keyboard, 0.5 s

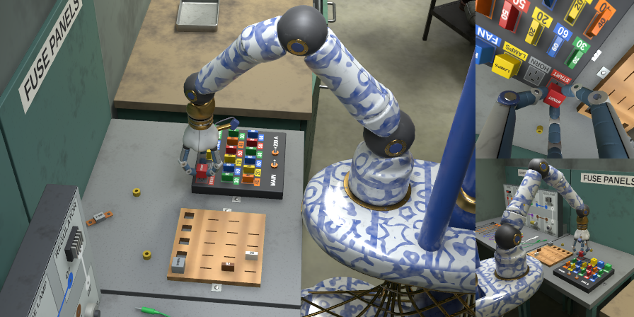R -79 1145 1212, -1 100 0, -8 0 -100, 26, tips 0 -20 145, 19 10 146, -19 10 146. Base. Camera 1212, 1 68 74, 100 -1 0

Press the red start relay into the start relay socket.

> f7 s1 x15
